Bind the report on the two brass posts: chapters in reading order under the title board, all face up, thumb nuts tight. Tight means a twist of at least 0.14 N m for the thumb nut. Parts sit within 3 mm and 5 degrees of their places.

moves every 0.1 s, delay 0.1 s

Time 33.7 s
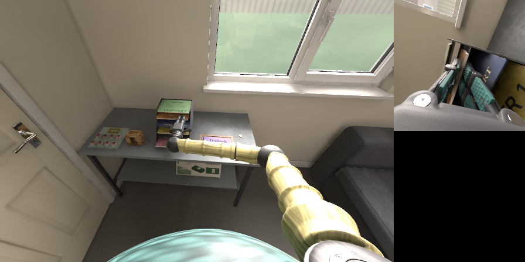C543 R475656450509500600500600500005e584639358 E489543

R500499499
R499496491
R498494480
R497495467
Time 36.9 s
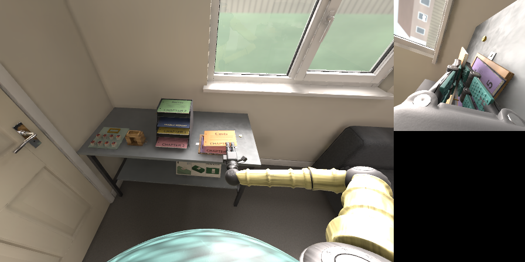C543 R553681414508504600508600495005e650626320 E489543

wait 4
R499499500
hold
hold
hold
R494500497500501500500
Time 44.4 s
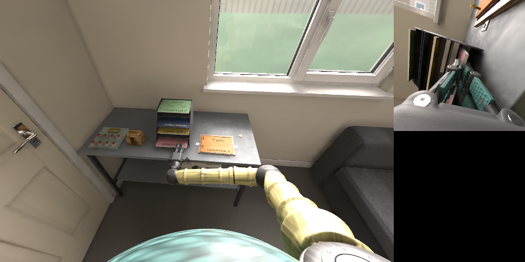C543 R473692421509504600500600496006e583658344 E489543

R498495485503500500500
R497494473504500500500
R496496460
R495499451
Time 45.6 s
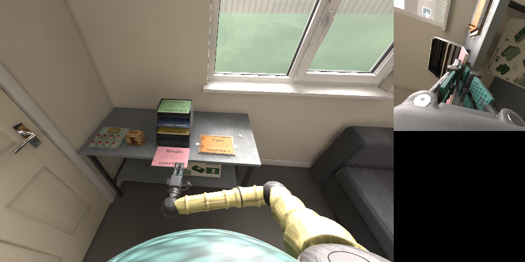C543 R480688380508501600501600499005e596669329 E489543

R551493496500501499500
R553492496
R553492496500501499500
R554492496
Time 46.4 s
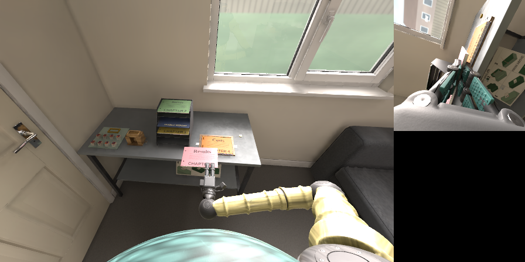C543 R525682376509503600504600497005e638647318 E489543

R540495525500501499500
R531496537499501499500e520476496
R522498545499501499500e511482501
R517499549499500499500e505485506
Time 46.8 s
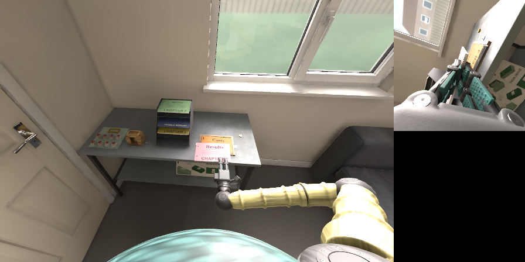C543 R541681389510504599506600496005e647636316 E489543

R515500549499500499500e502488508
R512501541
R508502529
R505502517
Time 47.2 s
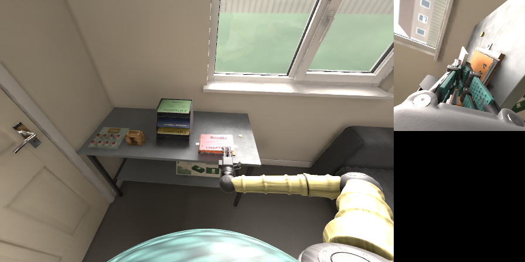C543 R547681408511505599507600495005e647632319 E489543

R501500507
R500500502
hold
hold
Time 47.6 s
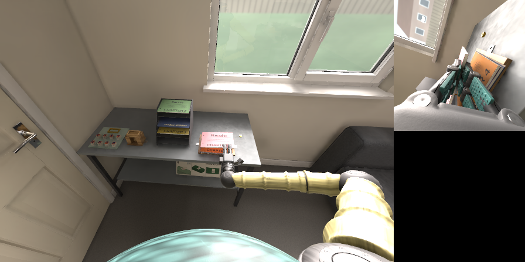C543 R548682411510505599507600494005e647632320 E489543

hold
R499499499
hold
R499499499
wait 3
R498500501501500499500
R498501502501500497500
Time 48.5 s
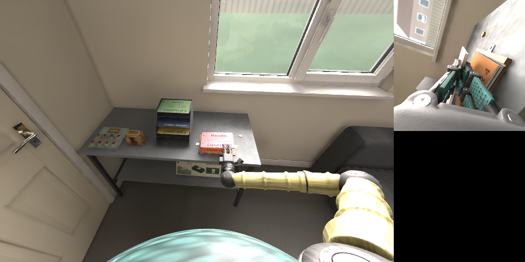C543 R548681411510504599508600495005e647632320 E489543

R499502502
R499503501
R499503501
R500503501
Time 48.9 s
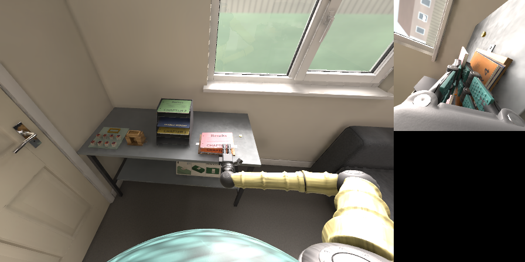C543 R547683412511504599510599495005e646633321 E489543

R500505500
R499508499
R499512499
R499513499
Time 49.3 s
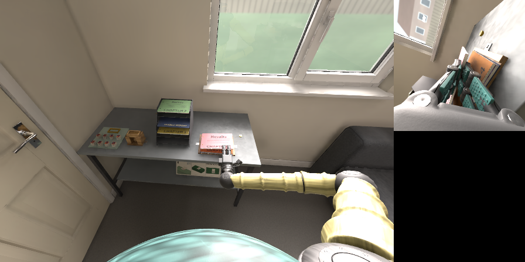C543 R548687412511504599509599495005e645634321 E489543

R498509500
hold
hold
hold
R498499500500500500510
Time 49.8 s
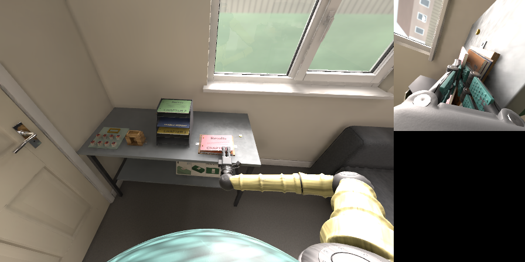C543 R548689412511504599510599495005e644635321 E489543

hold
R499499500
hold
R496499495
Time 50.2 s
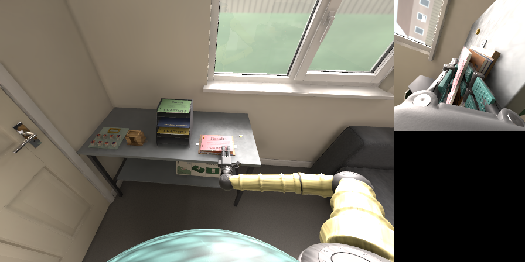C543 R547689412511504599509599495016e644635321 E489543

R489499488
R481499481e493511499
R474499475e489515500
R470496477e486515504
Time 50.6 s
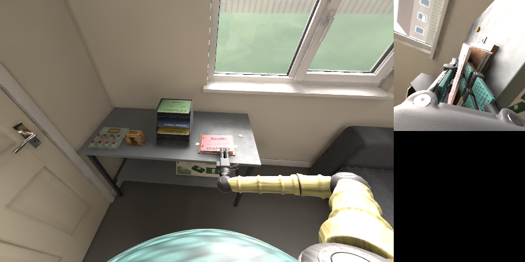C543 R542689406511504599509599495016e641640321 E489543

R469491488e483513508
R468485502
R466480514501499501500
R464476521501499502500
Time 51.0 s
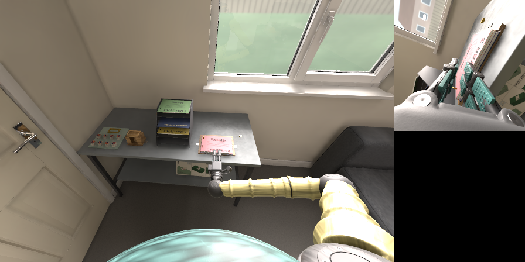C543 R528684403511504599509599495016e632644326 E489543

R462473524501500502500
R460471524501500502500
R460471525501499502500
R460472525501499502500
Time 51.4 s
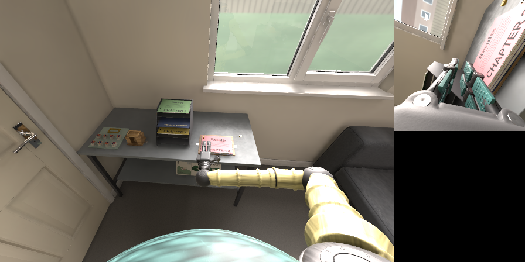C543 R512673413511502599506600497016e619645337 E489543

R460472525501499502500
R460472524501500502500e465501521
R460472524501500502500e464500520
R461472524501499502500e465497520
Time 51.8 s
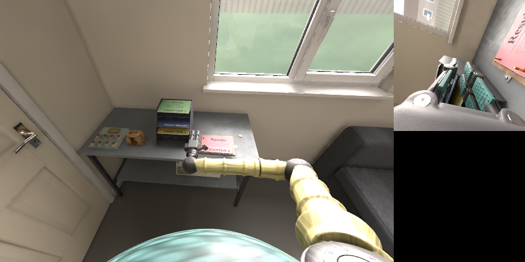C543 R494661424510501599503600499016e604645346 E489543

R462472524e465495519
R466475527501499501500e467493518
R473479533501499502500
R483487533
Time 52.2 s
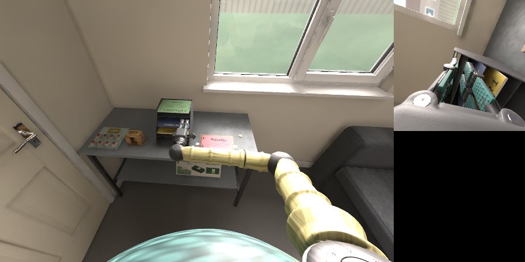C543 R479649436510500600501600500016e589642354 E489543

R493494527
R500498517
R502499508
R501500502
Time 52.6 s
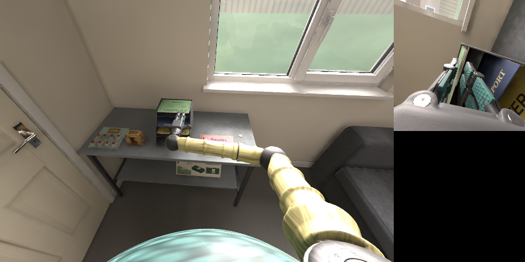C543 R476646446509500600500600500016e586640357 E489543

hold
hold
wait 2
R501500500
hold
